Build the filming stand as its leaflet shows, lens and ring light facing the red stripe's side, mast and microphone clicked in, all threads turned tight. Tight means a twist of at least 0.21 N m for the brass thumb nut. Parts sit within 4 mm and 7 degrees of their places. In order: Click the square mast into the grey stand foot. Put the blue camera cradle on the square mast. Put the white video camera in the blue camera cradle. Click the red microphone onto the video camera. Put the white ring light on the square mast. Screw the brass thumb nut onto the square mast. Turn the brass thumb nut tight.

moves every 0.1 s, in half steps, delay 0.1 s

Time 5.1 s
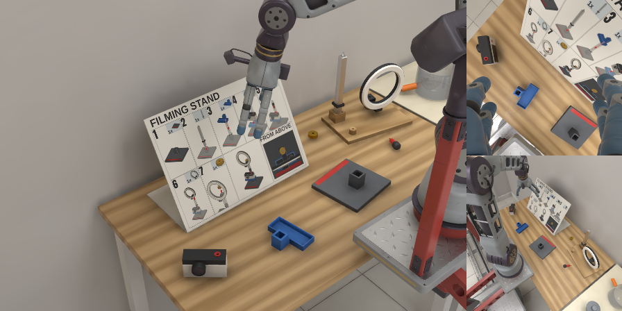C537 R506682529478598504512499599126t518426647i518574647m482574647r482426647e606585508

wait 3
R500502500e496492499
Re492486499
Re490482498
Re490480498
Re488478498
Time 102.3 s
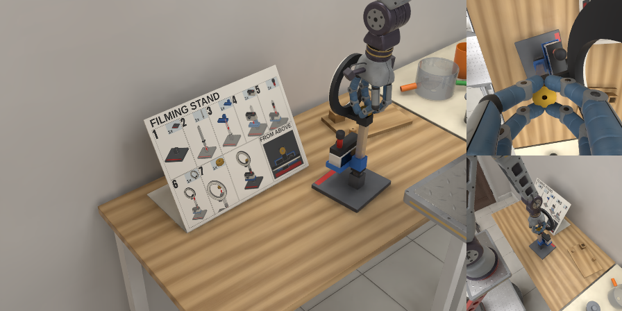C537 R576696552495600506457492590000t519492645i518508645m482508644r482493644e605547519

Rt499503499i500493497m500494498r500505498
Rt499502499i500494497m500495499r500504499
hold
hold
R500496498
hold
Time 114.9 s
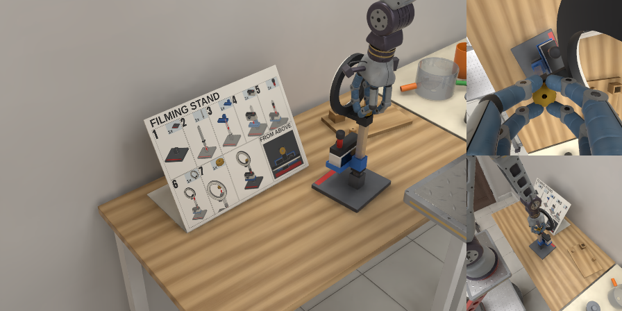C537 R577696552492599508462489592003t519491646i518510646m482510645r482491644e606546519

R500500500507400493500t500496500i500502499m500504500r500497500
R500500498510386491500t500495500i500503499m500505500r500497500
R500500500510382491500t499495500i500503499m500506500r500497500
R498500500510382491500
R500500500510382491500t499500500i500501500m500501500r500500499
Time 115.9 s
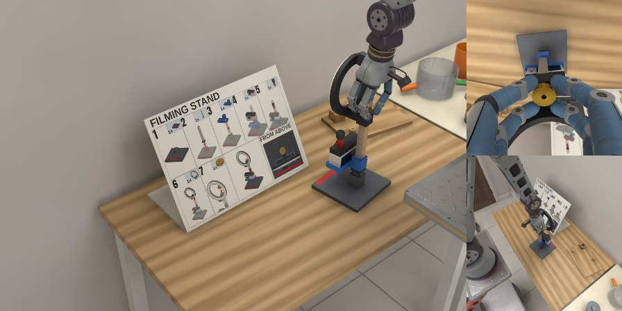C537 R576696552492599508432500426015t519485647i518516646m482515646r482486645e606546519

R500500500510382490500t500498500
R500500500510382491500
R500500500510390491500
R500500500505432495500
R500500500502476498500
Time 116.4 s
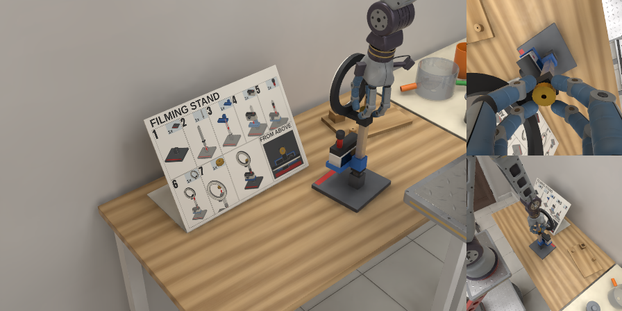C537 R576696552492599508535511407018t519483647i518517646m482516646r482484646e606546519

hold
hold
hold
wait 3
R500502500
hold
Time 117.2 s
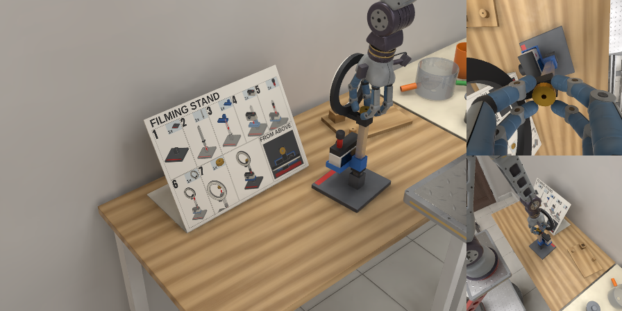C537 R576696552492599508544511411018t519483647i518517646m482516646r482484646e606546519

R500500500
hold
R500500500500502500500t500504500i500498500m500497500r500503500
R500500500t500505500i500496500m500495500r500504500
R500498500500502500500t500505500r500505500
Rt500504500i500496500m500495500r500505500
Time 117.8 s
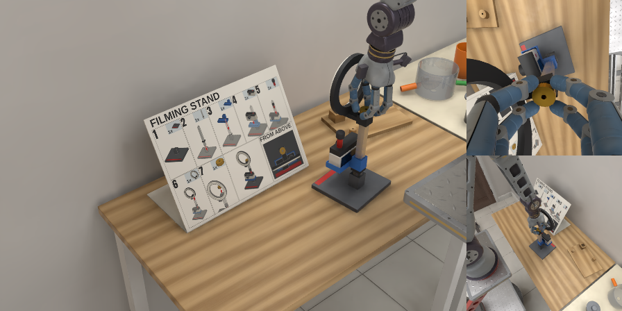C537 R576696552492599508543511410010t519487647i518514646m482513647r482487646e606546519

R500500500498508502500t500503500i500496500
R500500500498520502500t500503498i500498499m500496498r500503498
R500500500495548503500t500506497i500493497m500491496r500508496
R500500500493584507500t500509495i500488494m500486493r500513493
R500500500490608509500t500509496i500488495m500487494
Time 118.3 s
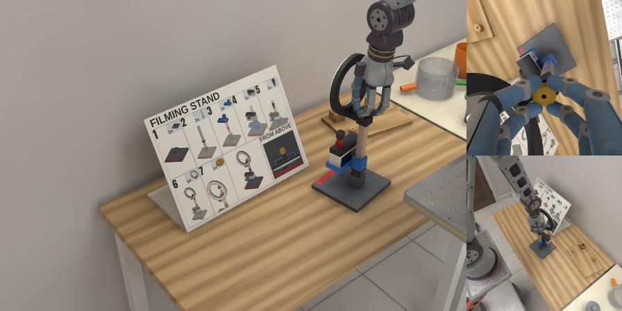C537 R576696552492599508517509402004t519490646i518510645m482509646r482491645e606546519

R500498498490616509500r500511495
R500498500490618509500
R500498500490618509500i500491496
R500498500490618509500
R500498500490618509500
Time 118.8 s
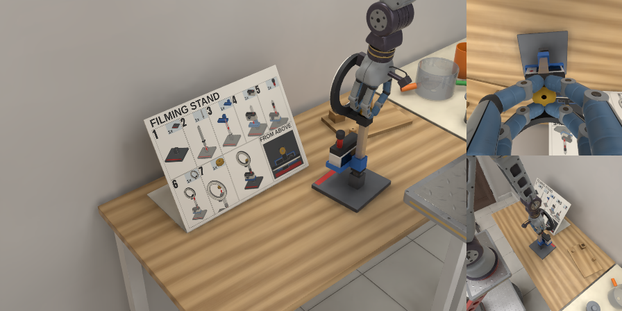C537 R576696552492599508420498440000t519492645i518508645m482508645r482492645e606546519

R500498500490618510500
R500498498492618511500
R500498498490618509500
R500498500490616509500
R500498500490616509500
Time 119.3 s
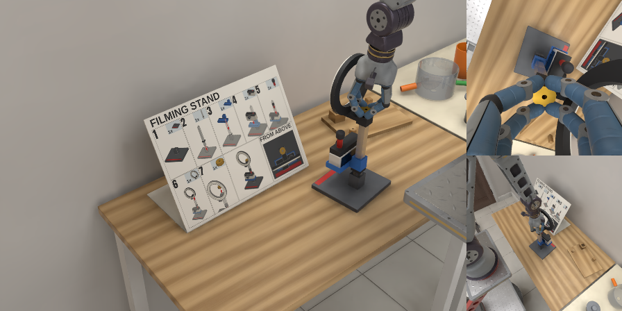C537 R576696552492599508412490546000t519493645i518509645m482508645r482493644e606546519

R500496498490618510500
R500496500492592509500
R500498500497544504500
hold
hold
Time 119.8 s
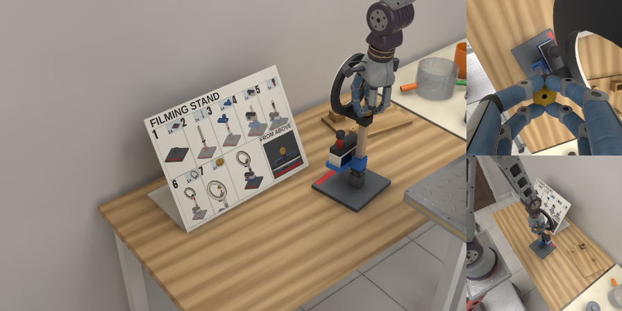C537 R577696552492599508467490594000t519493645i518509645m482508645r482493644e606546519

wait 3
R500496500
hold
hold
Ri500489495r500510496
R498496498500496500500t499503499i500494497m500493497r500505498
R498496498500486500500t499496501i500502500m500502500r500497501
R500496500502470498500t499491501i500507501m500508501r500491502
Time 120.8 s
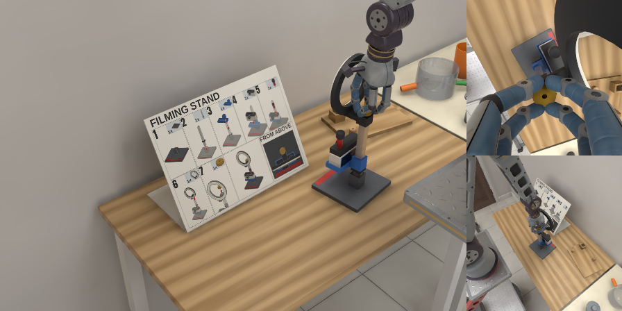C537 R576696552493599508464490593001t519492645i518509645m482508645r482493644e606546519

R500498500507434497500t499490501i500507501m500509501r500490502
R500498500507400493500t499492501i500506501m500509502r500491502
R500500500508386491500t500497501r500495501
R500500500510384491500i500501500m500501500r500499500
R500500500510382491500t500501500m500499500r500501500
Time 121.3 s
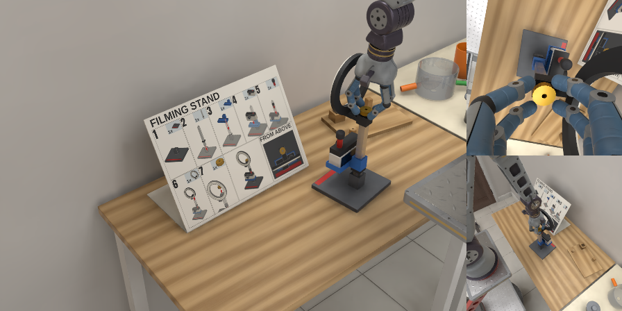C537 R576695552492599508409490539019t518482647i518517647m482518647r482482646e606546519

R500500500510382491500
R500500500510382491500
R500500498510382491500
R500500500510384491500
R500500500510384491500
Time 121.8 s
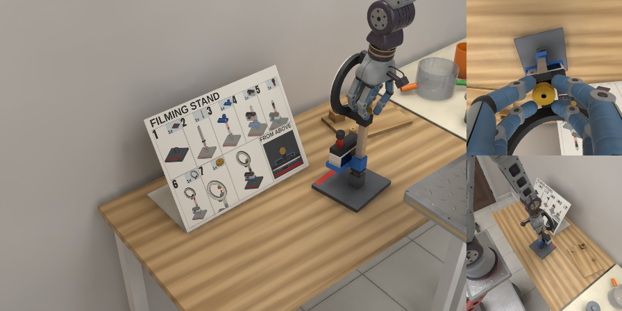C537 R576695552492599508425499434018t518483646i518517647m482517647r482483646e606546518

R500500500510382490500
R500500500510382490500
R500500500510382491500
R500500500509390493500
R500500500505432495500
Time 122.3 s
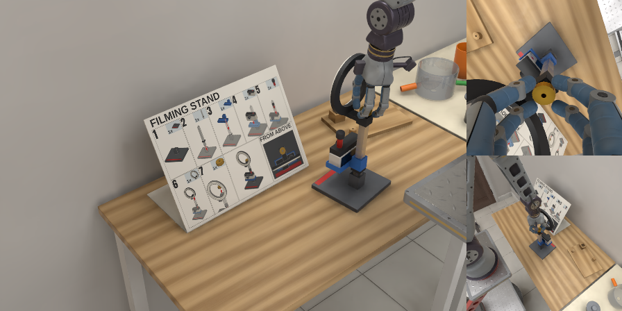C537 R576695552492599508525510404018t518483646i518517647m482517647r482483646e606546518

hold
hold
R500500500500500500500
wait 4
R500502500
hold
hold
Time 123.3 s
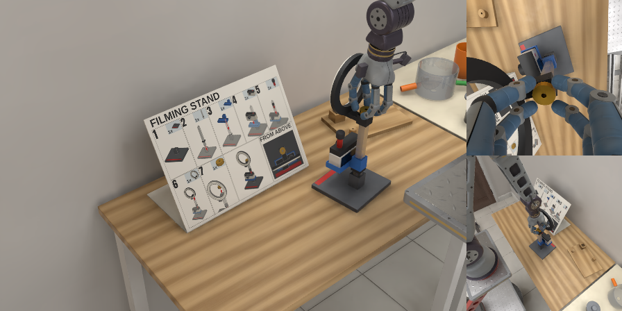C537 R576696552492599507544510411018t518483646i518517647m482517647r482483646e606546519

hold
Rt500503500i500497500m500496500r500503500
R502500500t500505500i500495500m500495500r500505500
R502500500500502500500m500495500
R502500500500506500500t500505500i500495500m500495500r500505500
R500500500500514502500t500502499i500497499m500496498r500503499
R500500500497528504500t500504498i500493497m500492496r500507497
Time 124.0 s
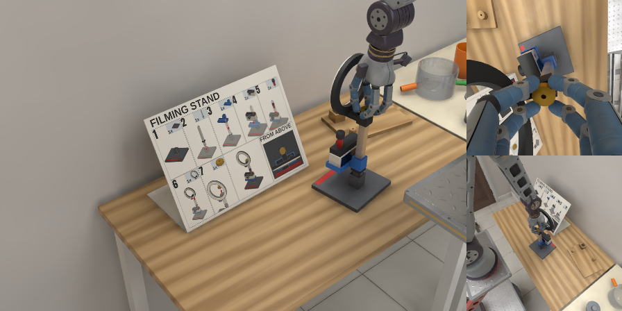C537 R577696552492599508542510410009t518488647i518512647m482512647r482487647e606546519

R500500500495564505500t500505497i500492496m500490495r500509496
R500500500493598507500t500507497i500491496m500490496r500510496
R500500500492614509500t500506498i500493498r500508497
R500500500490618510500i500494498
R500498500490618510500
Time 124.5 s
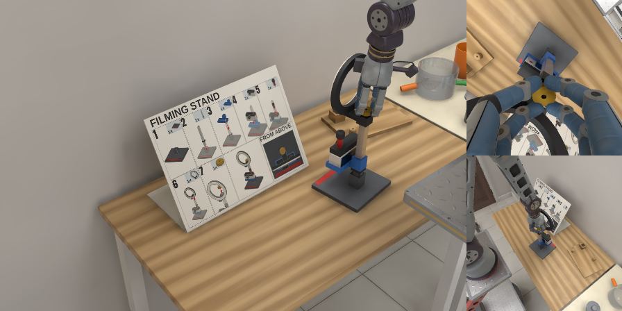C537 R577696552492599508475506403002t518490645i518508645m482509645r482491645e606546519

R502498500490618509500i500495498m500490496
R500500500490618509500i500494497r500507497
R500500500490618510500t500507497i500492496m500488495r500508496
R500498498490618510500t500507497i500491496m500487495r500509496
R502498500490614510500t500508497i500491496m500486494r500509496
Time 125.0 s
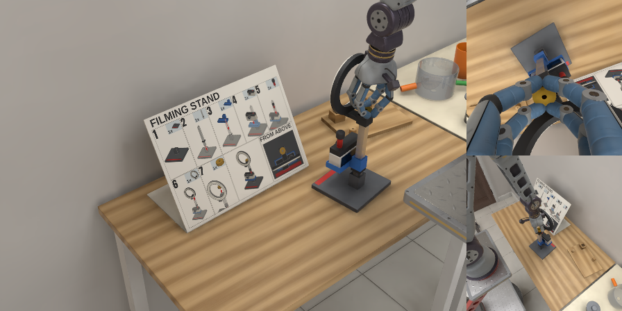C537 R577696552492599508402494479000t519491645i518506644m482509646r482494644e606546519

R500500500500496500500
hold
Rt499506497i500490495m500487494r500509496
R500500498500500500500
hold
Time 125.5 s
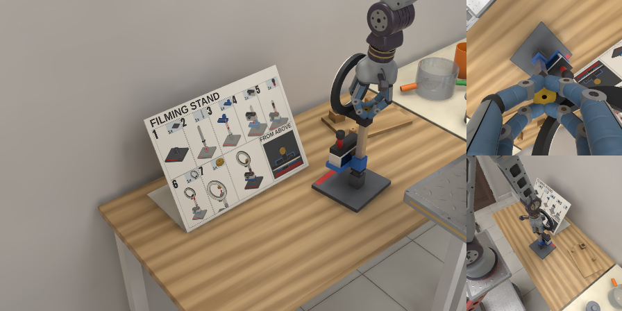C537 R576696552492599508400492499000t520495644i518506645m482505645r482494644e606546519

Rt499505498i500489495m500489495r500511496
Rt499501499i500494497m500494497r500506497
Rt499488502i500509501m500510501r500491501
Rt499476502i500523502m500524502r500477502
Rt499474502i500526502m500527502r500474502
R500500500t499481501i500526501m500527501r500475502
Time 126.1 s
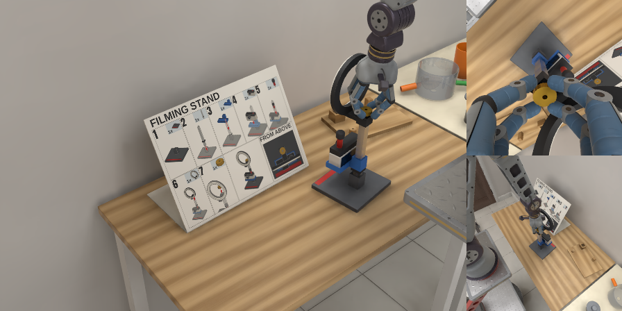C537 R577696552492599508400492499023t519479646i518518646m482517646r482482646e606546519

Rt500492500i500512500m500512500r500489500
Rt500498500i500503500m500503500
Rm500501500r500501500
hold
Rm500502500
R500488500
R503472496
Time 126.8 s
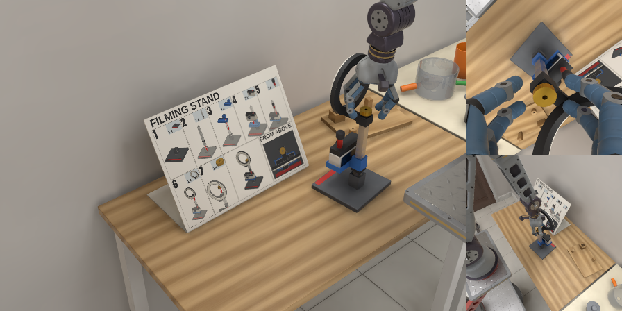C537 R577696552492599508400492499051t518467647i518533647m482533646r482467647e606546519

R524460488497500495500
R548456480491498490500m500499500
R559442474490498488500m500499500
R554426471490498488500
R535410471
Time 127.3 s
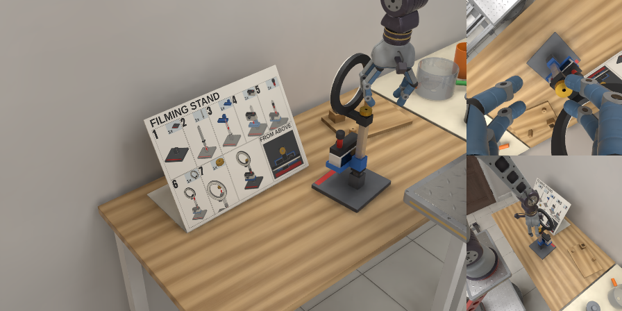C537 R587683547498600503400498498051t518467647i518533647m482533646r482467647e617540508

R515400474502500500500
R502404476507502507500
R497416479509502510500
R496436485507502509500
R498454489503502507500
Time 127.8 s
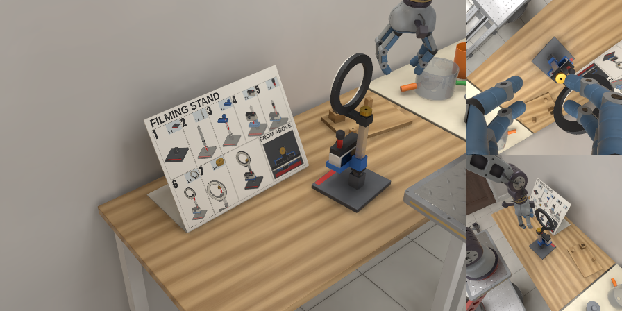C537 R590658540494600507400494499051t518467647i518533647m482533646r482467647e638535482

R497476495502500502500
hold
R500500500500500500500
hold
hold
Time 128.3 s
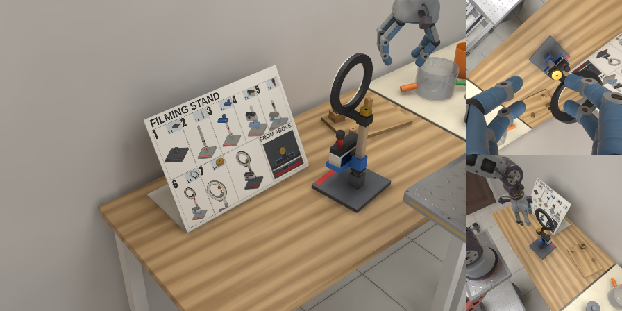C537 R589653540492599508400492499051t518467647i518533647m482533646r482467647e644535476

hold
hold
hold
hold
hold
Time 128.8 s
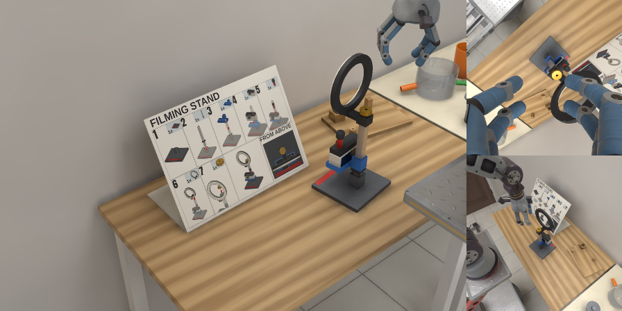C537 R589653540492599508400492499051t518467647i518533647m482533646r482467647e644535476

hold
hold
hold
hold
hold
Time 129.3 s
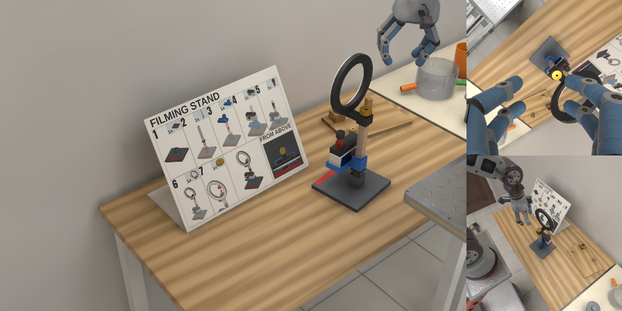C537 R589653540492599508400492499051t518467647i518533647m482533646r482467647e644535476

done
